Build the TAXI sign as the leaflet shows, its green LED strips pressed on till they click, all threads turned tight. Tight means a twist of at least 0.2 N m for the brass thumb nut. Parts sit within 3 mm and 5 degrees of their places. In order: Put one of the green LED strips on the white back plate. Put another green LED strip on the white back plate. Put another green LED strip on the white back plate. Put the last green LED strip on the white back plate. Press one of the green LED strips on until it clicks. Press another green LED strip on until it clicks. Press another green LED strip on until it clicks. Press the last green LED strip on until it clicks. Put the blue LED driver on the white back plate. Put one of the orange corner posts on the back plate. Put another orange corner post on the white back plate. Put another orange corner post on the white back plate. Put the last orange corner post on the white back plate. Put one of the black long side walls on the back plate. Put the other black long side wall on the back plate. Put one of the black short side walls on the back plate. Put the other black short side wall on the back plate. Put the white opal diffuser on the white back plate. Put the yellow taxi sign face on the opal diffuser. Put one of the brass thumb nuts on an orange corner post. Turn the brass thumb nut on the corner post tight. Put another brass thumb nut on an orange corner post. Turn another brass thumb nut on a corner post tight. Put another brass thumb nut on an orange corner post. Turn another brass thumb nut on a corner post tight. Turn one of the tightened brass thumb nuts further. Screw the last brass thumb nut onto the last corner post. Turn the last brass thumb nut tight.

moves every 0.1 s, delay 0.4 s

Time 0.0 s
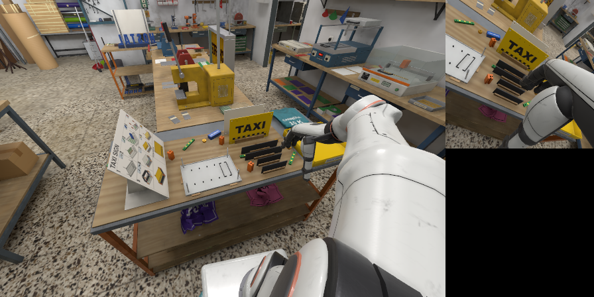C543 R565617360499600499482501598136t521485675i530648677m506649678r482650673l460647646e517536247 E490543

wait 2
Ri501500500m501500500r500485502l500497502
Ri503500500m502500500r501441491l502469509
Rm503500500r502417458l509424494
Ri502501500r503433425l510416454
Rr502472437l506449436
Rr501496469l501488453
Rr501500493l500501482
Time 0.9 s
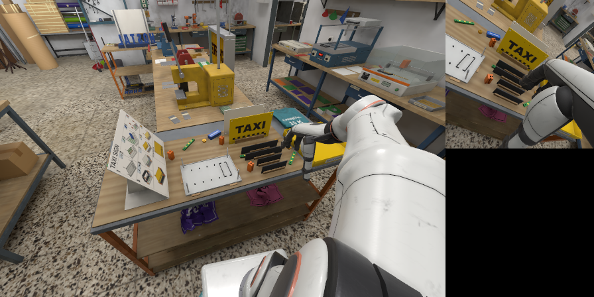C543 R565617360499600499482501598136t521485675i532648677m507649678r483604669l462624654e517536247 E490543

Ri501499500r501500497l501501493
R495495506500502500500t500506502i501494501m500494500r500500498l501501495
R488489515500506500500t500511501i500490500m500488500
R480482522500511500500t500511501i500494499m500488500
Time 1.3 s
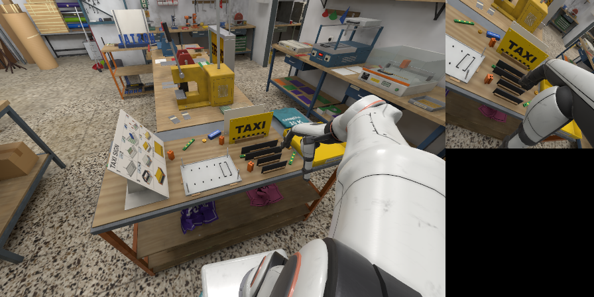C543 R565617360499600499482501598136t521484675i533648677m509649678r485557596l469554590e517536247 E490543

R473475527500514500500t500511500i500496498m500488500
R470472527501515500500t500511500i500493499m500488500
R468472523501515500500t500512500i500489500m500488500
R467472516501516500500t500511500i500489500m500488500
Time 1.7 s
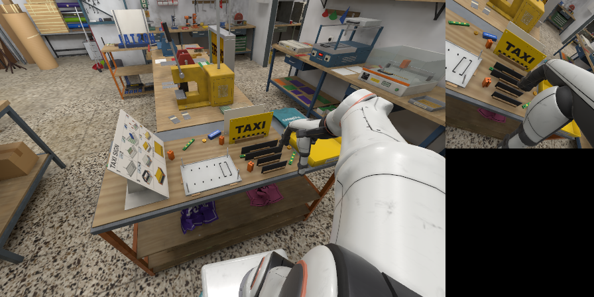C543 R562614365499600499488501599124t522493677i533636680m509640678r486557594l470555585e518536246 E490543

R463469506501518500500t500511500i500489500m500488500
R461470495501518501500t500510500i500489500m500488500
R460472486501517501500t500509500i500489500m500488500
R466480482500515500500t500509500i500488500m500488500
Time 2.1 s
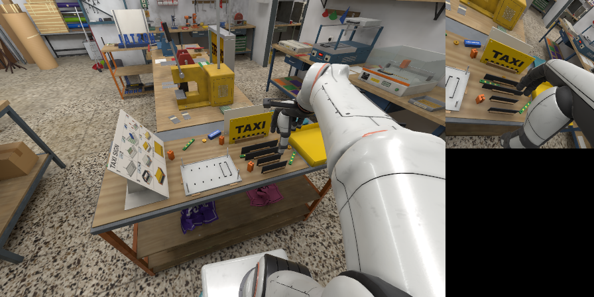C543 R548602375500600498512502599097t522507677i533626678m509624678r486557594l470555584e524536243 E490543

R476495484500511500500t500509500i500488500m500488500
R487507490499506501500t500510500i500488500m500488500
R495508496t500510500i500487500m500488500
Rt500510500i500488500m500495500
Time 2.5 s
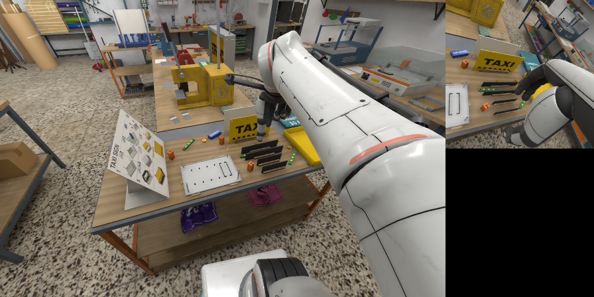C543 R532590373500600500538500593069t522520677i533612678m509608678r486557594l470555584e533537238 E490543

Rt500511500i500494500m500495500
Rt500501499m500498499
Rt501514496i499491498m500490497r500500498l500500498
Rt500503500i500498500m500499500r500500499l501500500
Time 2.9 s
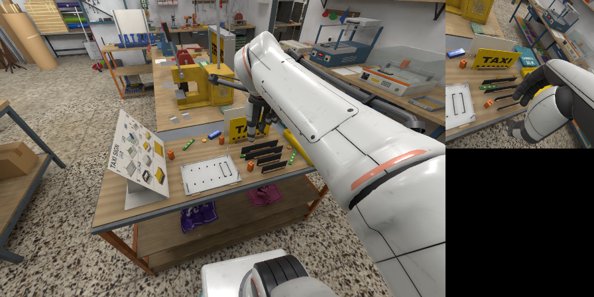C543 R526591369500600500545500589041t522532677i533595678m509593678r486557594l470555584e538538236 E490543

Rr500500501l500500501 B500502500
Rt499499502r500500501 B500507500
Rt501510497i500495498m500495498r500500499l500500499 B501514500
Rt500501500i500501500m501500500r500501500l501500500 B501522500
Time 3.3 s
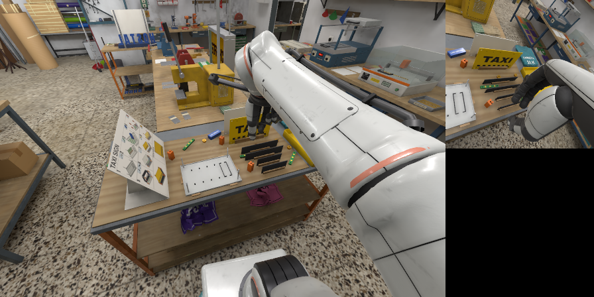C543 R526591369500600500545500589021t522544675i533586677m509586676r486557593l470556583e537538237 E490543

Rm500501501r500500501 B501529500
Ri500503501r500500501 B501535500
B502541500
B503547500
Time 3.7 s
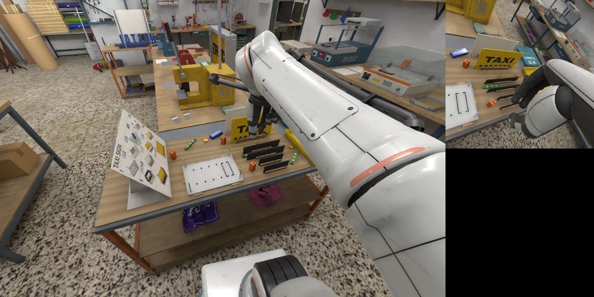C543 R526591369499600500545501589017t522548675i533586677m509586677r486557593l469555584e538538237 E490543

B503553500
B502558500
B502561500
B503564500
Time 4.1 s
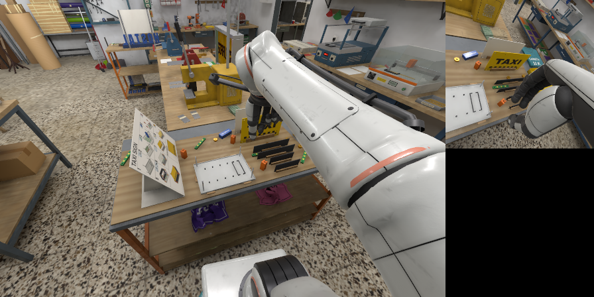C543 R526591369500600500545501589024t522544677i533589678m509589678r486557594l470555585e539538237 E490543

B503568500
B503570500
B503571500
B503570501
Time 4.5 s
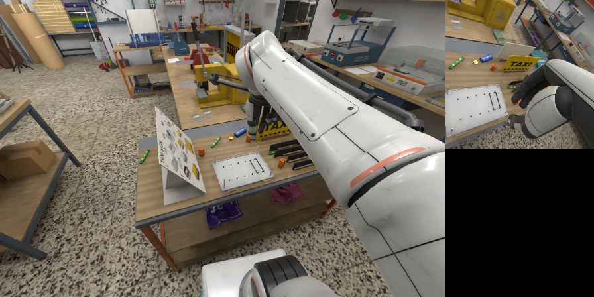C542 R526591369500600500545501589024t522544677i533589678m509589678r486557594l470555585e540538237 E490543

B503571501
B503569500
B503567500
R501500500 B503565500
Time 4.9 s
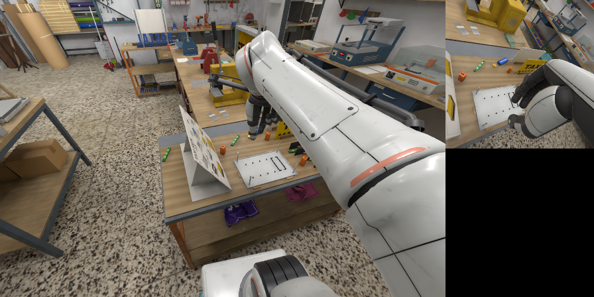C543 R526591369500600500545500589024t522544677i533589678m509589678r486557594l470555585e541538237 E490543

B503560500
B503556500
B502551500
B502546500
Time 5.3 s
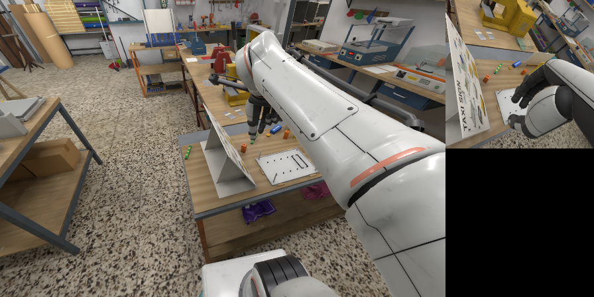C542 R526591369500600500545500589024t522543677i533589678m509589678r486557594l470555585e541538237 E490543

B502541500
B501535500
B501528500
B501520500
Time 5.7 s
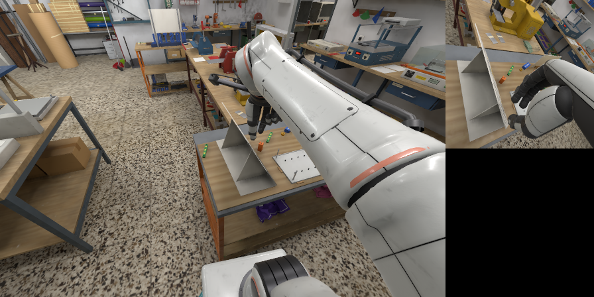C543 R527591369500600500545500589024t522543677i533589678m509589678r486557594l470555585e540538237 E490543

B501513500
B500506500
hold
hold
